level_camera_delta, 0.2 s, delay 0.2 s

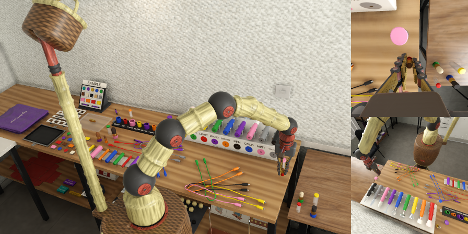R 402 1252 1263, -2 100 1, 89 2 -45, 12. Base. Camera 1319, -6 57 82, 99 11 0

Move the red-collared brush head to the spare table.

R589527461499500499497 B500500500
